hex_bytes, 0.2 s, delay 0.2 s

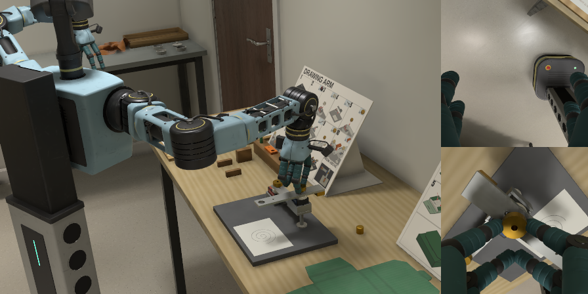R 133 694 1313, -8 100 4, -45 0 -89, 19, tips 18 -18 131, 19 18 131, -19 6 127, -19 -6 127. L -526 540 2043, 0 100 0, 77 0 -64, 112, tips 19 66 131, 19 -66 131, -19 -66 131, -19 66 131. Base. Camera 830, -3 40 91, 100 8 0

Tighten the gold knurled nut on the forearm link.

800800800800800800BC47FF7A880880086980E80084B8148007B5815800800800800800800000800800800800800800800800800800800800800800800
